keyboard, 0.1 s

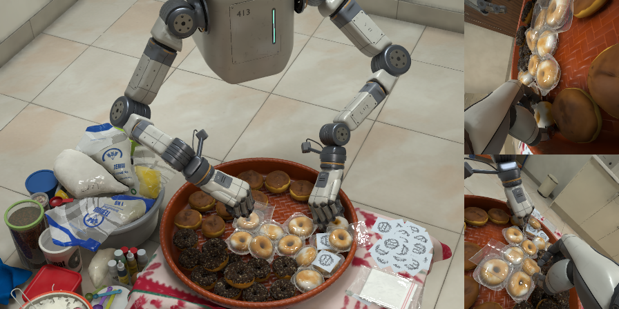R -39 1351 1259, 16 99 -4, 95 -17 -27, 5, tips 15 32 124, 16 61 125, 6 44 74, -10 40 66, -21 39 60. L 189 1446 1303, 37 87 -34, 68 0 73, 27, tips 16 -17 125, 15 -75 125, 6 -44 72, -10 -41 64, -22 -39 58. Camera 1472, -3 68 73, 100 4 0

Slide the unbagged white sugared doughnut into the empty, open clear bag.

R> x1 L> a2 r5 w2 x3
